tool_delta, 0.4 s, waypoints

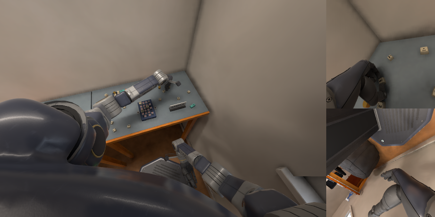R 166 782 -49, 34 -27 -90, 12 96 -24, 96, tips 15 -12 123, 21 106 124, 4 106 125, -13 107 122, -28 104 102. L 40 637 570, 2 100 6, -36 6 -93, 6, tips 17 -30 107, 18 -60 108, 6 -44 74, -9 -40 66, -21 -39 60. Base. Camera 1438, 0 86 52, 100 0 0

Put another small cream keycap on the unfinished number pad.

R500500500499499500500 L500500500500500500496t501498499i501503499m500500497r500500497l500500498 B500499501
